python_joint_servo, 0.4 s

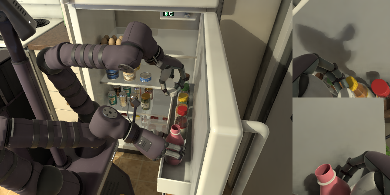R joints -10 -17 23 145 -92 29 160, 491 -43 26, 53 58 -62, 74 -67 1, 55, tips 15 6 140, 24 76 141, 6 76 141, -9 37 57, -23 35 52. L joints 71 -39 87 89 -14 75 60, 465 98 142, 6 2 -100, -74 -67 -6, 26, tips 15 -21 139, 24 -62 140, 7 -63 140, -9 -36 58, -23 -35 52. Torso joints 198. Camera 508 -546 585, -17 79 -59, 98 19 -2
right.servo_j([-0.168, -0.295, 0.397, 2.526, -1.599, 0.510, 2.799])
right.gripper.move(0.055)
right.move_thumb(0.015, 0.006, 0.140)
right.move_index(0.024, 0.076, 0.141)
right.move_middle(0.006, 0.076, 0.141)
right.move_ring(-0.009, 0.037, 0.057)
right.move_little(-0.023, 0.035, 0.052)
left.servo_j([1.231, -0.684, 1.510, 1.561, -0.244, 1.315, 1.050])
left.gripper.move(0.026)
left.move_thumb(0.015, -0.021, 0.139)
left.move_index(0.024, -0.062, 0.140)
left.move_middle(0.007, -0.063, 0.140)
left.move_ring(-0.009, -0.036, 0.058)
left.move_little(-0.023, -0.035, 0.052)
torso.move(0.198)

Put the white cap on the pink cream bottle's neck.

right.servo_j([-0.168, -0.294, 0.397, 2.526, -1.595, 0.509, 2.796])
right.gripper.move(0.040)
right.move_thumb(0.017, 0.035, 0.136)
right.move_index(0.022, 0.060, 0.137)
right.move_middle(0.006, 0.060, 0.136)
right.move_little(-0.023, 0.035, 0.053)
left.servo_j([1.419, -0.748, 1.807, 1.351, -0.208, 1.411, 1.155])
left.gripper.move(0.011)
left.move_thumb(0.016, -0.036, 0.136)
left.move_index(0.022, -0.055, 0.138)
left.move_middle(0.006, -0.056, 0.138)
